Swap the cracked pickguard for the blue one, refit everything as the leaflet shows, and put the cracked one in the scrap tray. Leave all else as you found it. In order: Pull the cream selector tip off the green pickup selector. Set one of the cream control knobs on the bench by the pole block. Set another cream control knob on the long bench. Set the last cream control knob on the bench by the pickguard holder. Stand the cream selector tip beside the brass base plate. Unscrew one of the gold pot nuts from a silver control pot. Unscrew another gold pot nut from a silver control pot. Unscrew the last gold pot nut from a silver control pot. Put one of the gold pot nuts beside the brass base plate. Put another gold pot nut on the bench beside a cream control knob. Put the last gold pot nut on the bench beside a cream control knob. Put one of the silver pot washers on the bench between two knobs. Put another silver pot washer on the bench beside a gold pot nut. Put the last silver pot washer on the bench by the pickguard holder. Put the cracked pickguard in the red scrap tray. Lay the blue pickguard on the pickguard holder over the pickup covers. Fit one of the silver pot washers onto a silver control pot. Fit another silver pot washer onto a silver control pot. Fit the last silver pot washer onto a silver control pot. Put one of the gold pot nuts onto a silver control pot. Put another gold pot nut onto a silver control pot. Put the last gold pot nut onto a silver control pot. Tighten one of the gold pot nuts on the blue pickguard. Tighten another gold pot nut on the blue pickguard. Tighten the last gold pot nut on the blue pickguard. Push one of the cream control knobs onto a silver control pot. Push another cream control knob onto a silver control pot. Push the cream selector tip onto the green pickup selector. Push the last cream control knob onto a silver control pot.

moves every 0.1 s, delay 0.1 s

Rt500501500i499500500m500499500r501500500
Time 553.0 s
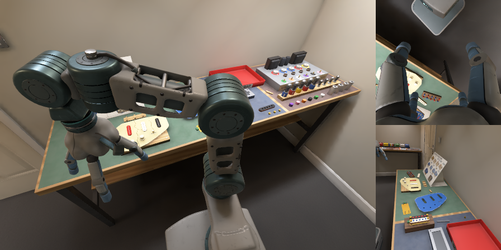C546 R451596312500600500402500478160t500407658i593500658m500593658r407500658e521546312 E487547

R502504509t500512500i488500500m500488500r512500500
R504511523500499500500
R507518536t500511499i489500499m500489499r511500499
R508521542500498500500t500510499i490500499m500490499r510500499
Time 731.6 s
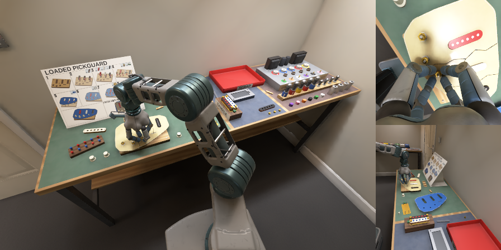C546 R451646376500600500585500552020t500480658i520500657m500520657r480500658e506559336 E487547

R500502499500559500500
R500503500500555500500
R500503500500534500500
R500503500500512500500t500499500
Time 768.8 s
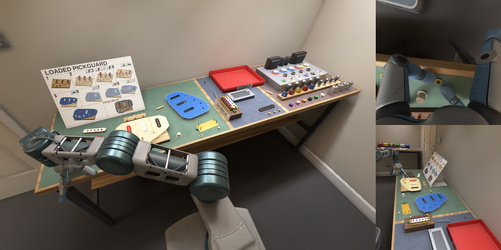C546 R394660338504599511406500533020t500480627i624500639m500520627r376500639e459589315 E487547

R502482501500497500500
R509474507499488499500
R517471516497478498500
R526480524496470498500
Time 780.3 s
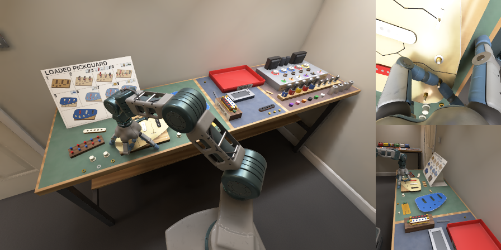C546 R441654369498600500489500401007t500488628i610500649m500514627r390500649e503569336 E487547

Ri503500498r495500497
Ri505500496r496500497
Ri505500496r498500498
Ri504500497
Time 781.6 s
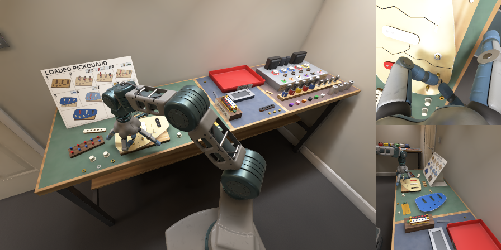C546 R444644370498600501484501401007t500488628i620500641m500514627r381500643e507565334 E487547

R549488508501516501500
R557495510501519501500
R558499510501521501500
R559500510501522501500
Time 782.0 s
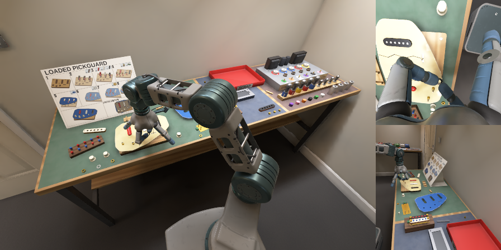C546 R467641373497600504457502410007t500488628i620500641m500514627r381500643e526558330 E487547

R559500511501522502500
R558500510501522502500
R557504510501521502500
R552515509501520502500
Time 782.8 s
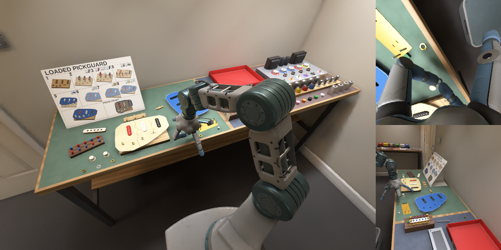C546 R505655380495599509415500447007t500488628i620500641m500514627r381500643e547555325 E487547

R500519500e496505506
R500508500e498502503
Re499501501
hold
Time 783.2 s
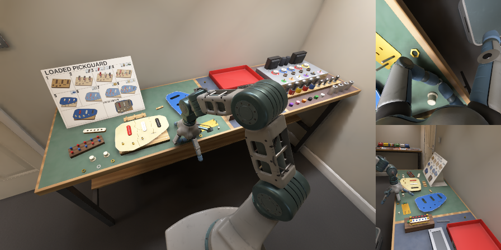C546 R505661380494599510414500449007t500488628i620500641m500514627r381500643e546557326 E487547

hold
Rt500503498i502500498m500495496r498500498
Rt500501499i501500499m500498499r499500499
Rt500499500i499500500m500501500r501500500
Rt500496500i499500501m500504500r501500501
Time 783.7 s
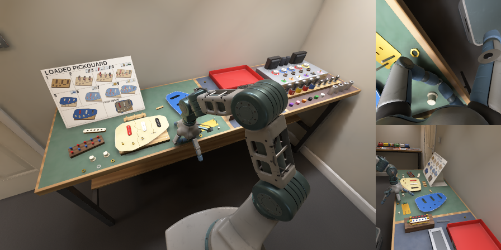C546 R505661380494599510414500449007t500487628i621500640m500514628r380500642e546557326 E487547

Rt500494500m500506500
Rt500493500i502500499r497500498
Rt500496500i503500498r496500497
Rr496500497
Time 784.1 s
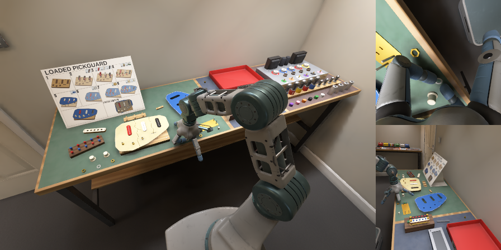C546 R505661380494599510414500449019t500481628i621500640m500519628r380500641e546557326 E487547

Ri502500498r497500498
hold
R500499500r499500499
hold
R500498500
R500492499
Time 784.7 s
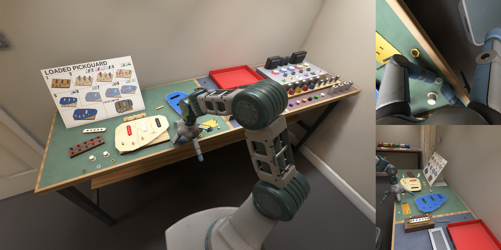C546 R505660380494599510414500449020t500480628i624500638m500520628r376500638e546557326 E487547

R497485499500501500500
R483483498501504500500
R467486498501506500500
R454490497502508500500
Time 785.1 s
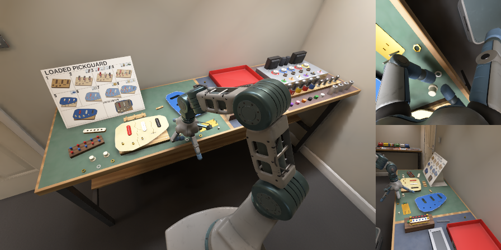C546 R500654380494599511412500452020t500480628i624500638m500520628r376500638e544555325 E487547

R448492497502510500500
R444493496502512501500
R445493496503512501500
R445493496503512501500e464512504
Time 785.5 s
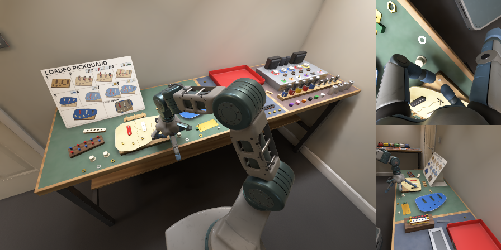C546 R477651378496599514406501467020t500480628i624500638m500520628r376500638e529558328 E487547

R446494496503511501500e461515504
R451496497502509501500e465513503
R459499497502506501500
R476507498501503501500
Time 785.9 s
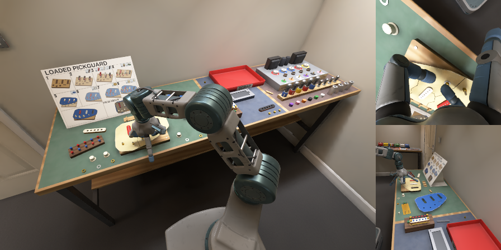C546 R455649377497598518402501482020t500480628i624500638m500520628r376500638e513564330 E487547

R491513500
R500513501
R501511500
hold
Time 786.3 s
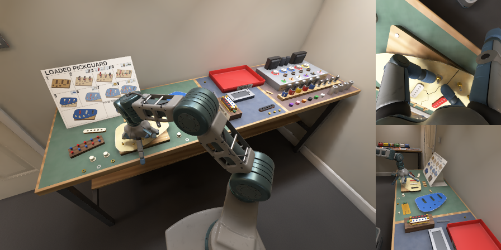C546 R451653377497598519401500483020t500480628i624500638m500520628r376500638e511566330 E487547

R501502500
hold
hold
Rt500505500m500495500
hold
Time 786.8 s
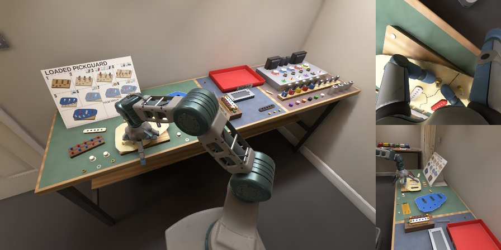C546 R451654377497598519401500483020t500481627i624500638m500519627r376500638e511566330 E487547

Rt500505500
Rt500499500m500495500
Rm500495501
hold
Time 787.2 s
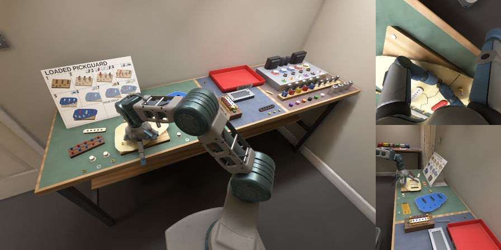C546 R451654377497598519401500483010t500485627i624500638m500513627r376500638e511566330 E487547

Rt500501500m500501500
Rt500503499i499500501m500499498r501500501
Rt500504498i495500504m500497496r505500504
Rt500503498i493500506m500496496r507500506
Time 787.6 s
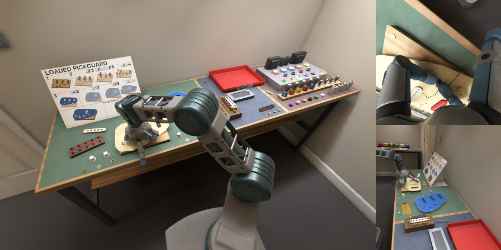C546 R451655377497598519401500483008t500485626i624500639m500512627r376500639e511566330 E487547

Rt500503498i493500506m500495496r507500506
Ri493500505m500496497r507500505
Rt500501499i493500505m500498498r507500505
Rt500501500i493500505m500498499r507500505
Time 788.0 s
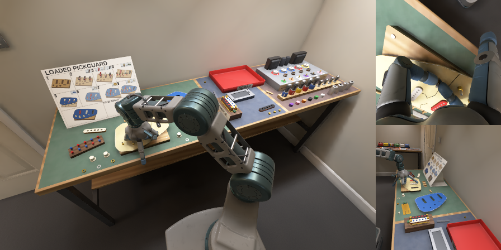C546 R451655377497598519401500483007t500486626i615500646m500512627r385500646e511566330 E487547

Ri493500505r507500505
Rt500501499i493500504m500497498r507500505
Ri503500498r494500496
R500501501500500500500i503500498r494500496
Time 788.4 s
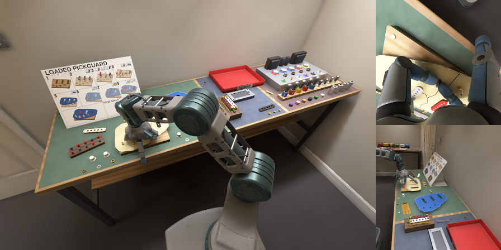C546 R451654377497598519401500483007t500486627i610500649m500512627r389500648e511566330 E487547

Ri506500496
hold
Ri502500498r498500498
Ri502500498
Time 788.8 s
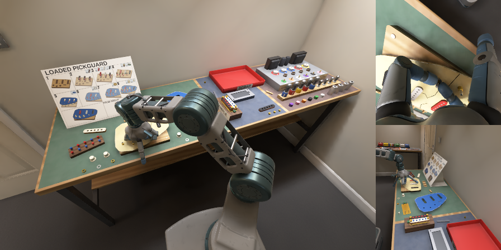C546 R451655377497598519401500483007t500485627i615500646m500512627r383500644e511566330 E487547

Ri502500498
hold
hold
hold
R500493500
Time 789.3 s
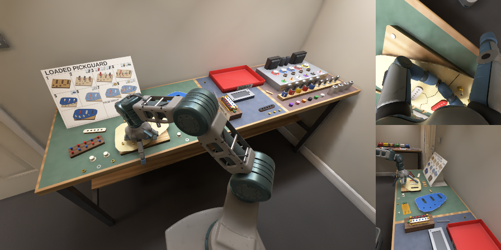C546 R451655377497598519401500483007t500485627i617500644m500512627r382500643e511566330 E487547

R500486500
R501476500
R505470499
R520471498499500499500
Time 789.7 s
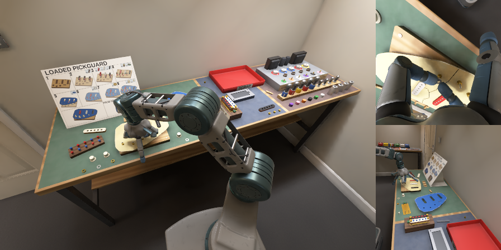C546 R451647377497598519401500483007t500485627i617500644m500512627r382500643e513563329 E487547

R537478498498500499500
R547487497497499500500
R551496497497499500500
R552504497497500499500
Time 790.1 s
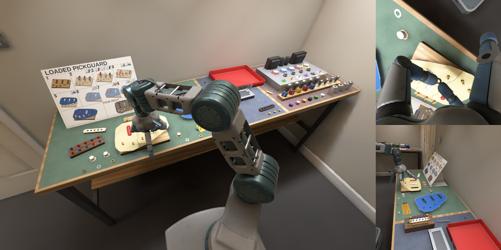C546 R467639376497599517402500482007t500485627i617500644m500512627r382500643e529556325 E487547

R550511497497500499500e534496490
R540524497497499499500
R529536498
R514539500498500499500
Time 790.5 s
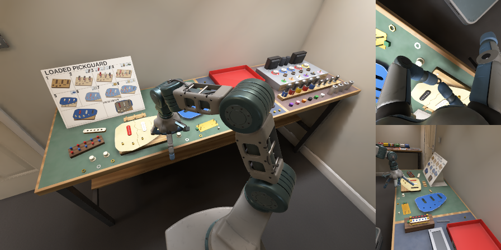C546 R486646374498599513402500481007t500485627i617500644m500512627r382500643e539555323 E487547

R505534500
R500525501499500500500
R500516500
R500507500
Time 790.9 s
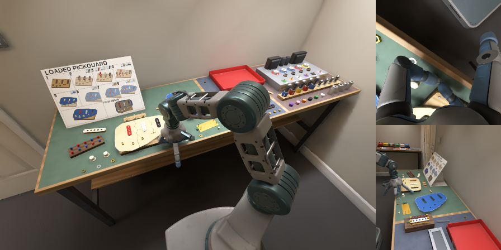C546 R489660374498599511402500481007t500485627i617500644m500512627r382500643e536558326 E487547

hold
R500500500
hold
Ri504500497m500498498r499500499
Rt500501500i501500499m500499500
Rt500499500i499500500m500501500r501500500
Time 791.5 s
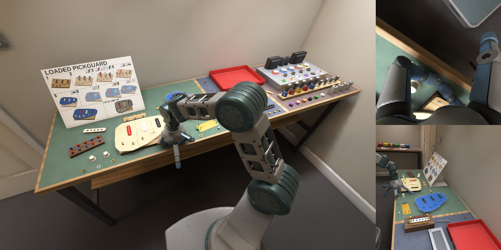C546 R489661374498599511402500481007t500485627i619500642m500512627r381500643e536558326 E487547

Rt500496500m500504500r501500500
Rt500494500i499500501m500506500
Rt500484501i503500498m500518500r497500498
Rt500483506m500521506r496500497
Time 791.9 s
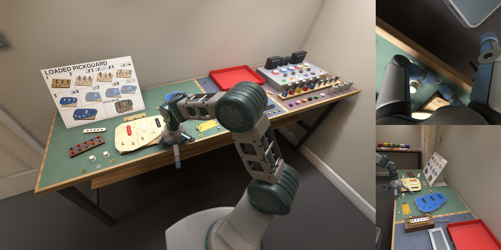C546 R489661374498599511402500481021t500478627i618500643m500518627r381500642e536558326 E487547

Ri505500496r496500497
R500500500t500492505i505500496m500510505r497500497
Rt500494504m500507504
Rt500494503m500507503
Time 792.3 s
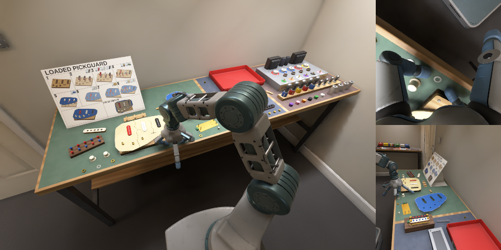C546 R489660375498599511402500481047t500467631i624500638m500533631r377500639e536558326 E487547

Rt500494504m500506504
R501503500m500506503
Rm500505504
R501502500t500495503m500505503
R500494500500501500500
R497486498502504501500m500504503
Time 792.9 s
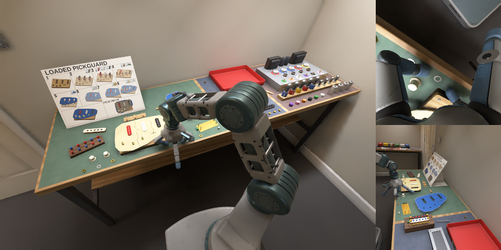C546 R489659374498599511402500482055t500463633i624500638m500537633r376500639e537558326 E487547

R485481493506514503500t500501500m500499500
R473481488510524505500t500503498m500497498
R468484486512529507500t500504498m500496498
R470486487513531509500
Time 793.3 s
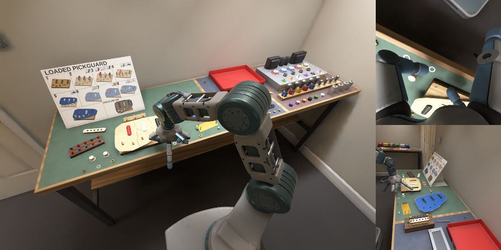C546 R481651371497597522400495507056t500462634i624500638m500538634r376500639e535555319 E487547

R473487488513531511500e487502482
R473488488513531513500e485506482
R475488488513530514500
R474489488513529516500
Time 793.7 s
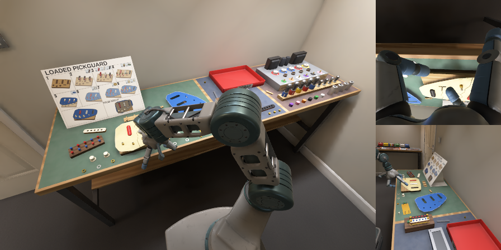C546 R469646367496590542417474549052t500464633i624500638m500536633r376500639e528557312 E487547

R474489488513528518500
R473488488513527519500e475504489
R472488488512526520500e470503491
R470487488512525521500
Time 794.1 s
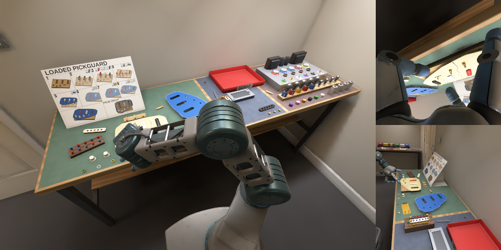C546 R457640362495579561454444569052t500464633i624500638m500536633r376500639e517558307 E487547

R470486487511522520500
R472488487510517518500
R483493493506510511500
hold
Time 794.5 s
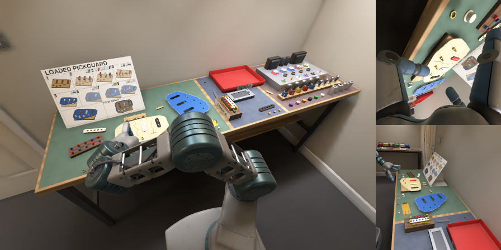C546 R445635357494568573493426567052t500464633i624500638m500536633r376500639e506564302 E487547

R500500501501500500500
hold
hold
Rt500502508m500491505
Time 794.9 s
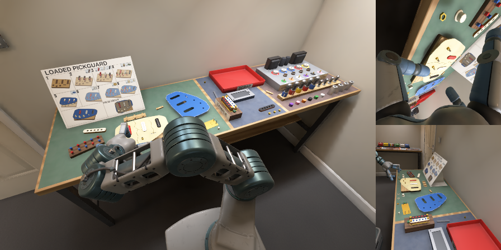C546 R445634357494567574495425566052t500464633i624500638m500536633r376500639e505564302 E487547

Rt500513510
Rt500513509m500491504
Rt500514508m500491504
Rt500503509m500491503
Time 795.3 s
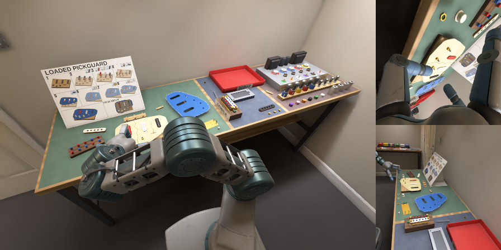C546 R445634357494567574494425566033t500475643i624500638m500527638r376500639e505564302 E487547

Rt500497511m500490503
Rt500491510m500490502
Rm500490502
Rm500490502
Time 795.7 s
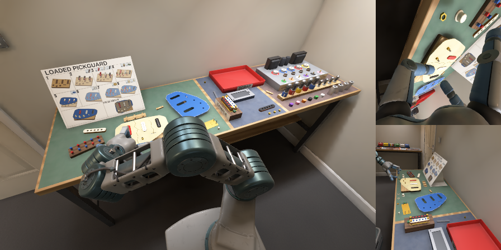C546 R445634357494567574494425566025t500472656i624500638m500516641r376500639e505564302 E487547

Rm500490501
Rm500488498
Rm500486495
Rm500489499
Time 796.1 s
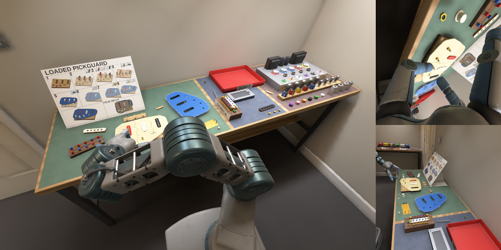C546 R445634357494567574494425566015t500470657i624500638m500504642r376500639e505564302 E487547

Rm500486491
Rm500486489
hold
hold
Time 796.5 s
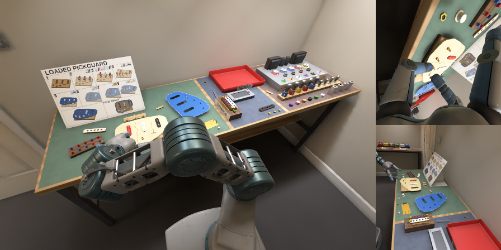C546 R445634357494567574494425566000t500470657i624500638m500488633r376500639e505564302 E487547

hold
hold
hold
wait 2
R500506501
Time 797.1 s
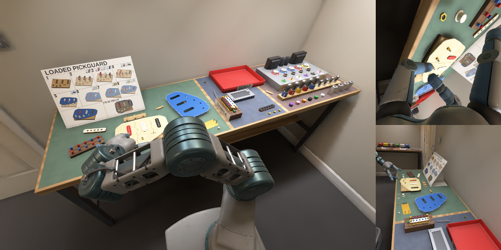C546 R445634357494567574494425566000t500470657i624500638m500484629r376500639e505564302 E487547

R499513503499500501500
R499517504
R499517504
R499517505
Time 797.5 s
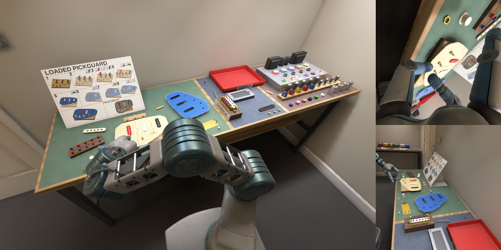C546 R444641359494567574495426567000t500470657i624500638m500484629r376500639e504566302 E487547

R499516506
R499513507
R498509507
R499505508
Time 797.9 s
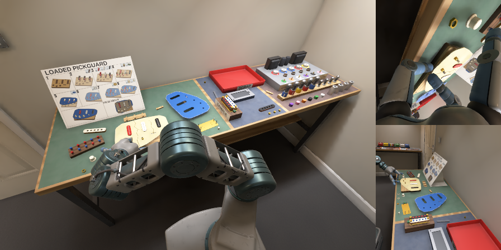C546 R444647361494567574495426567000t500470657i624500638m500484629r376500639e502569304 E487547

R499501507
R500498504
R500495501
R501494501
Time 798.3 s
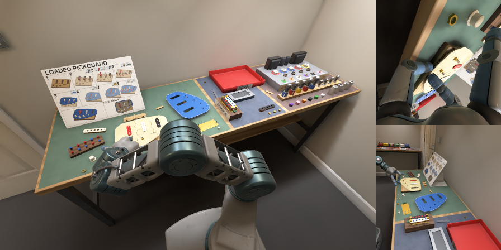C546 R444646363494567574495426567000t500469658i624500638m500484629r376500639e502569305 E487547

R501495501
R501495502
R501495504
R501495505
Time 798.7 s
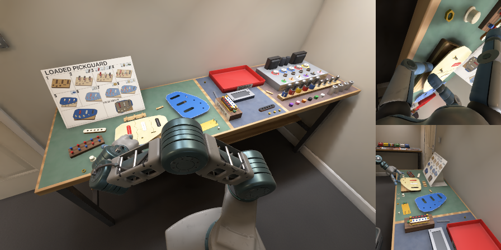C546 R444644364494567574495426567000t500469658i624500638m500484629r376500639e503568305 E487547

R502496506
R504497506t500501499
R505498506
R505499507
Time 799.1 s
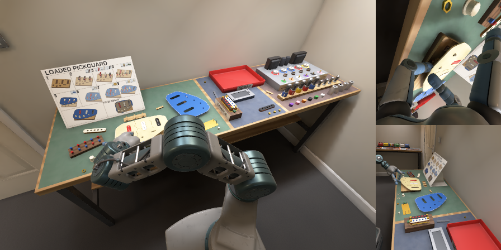C546 R445643367494567574495426567000t500470657i624500638m500484629r376500639e504567306 E487547

R504500507
R503500508
R501500508t500500501
R500500508t500499502
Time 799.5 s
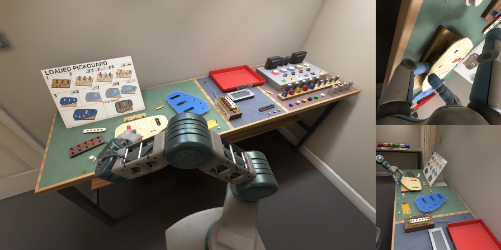C546 R446643370494567574495426567000t500470657i624500638m500484629r376500639e505566308 E487547

R500500508
R501499508
R501499508t500501500
Rt500502498
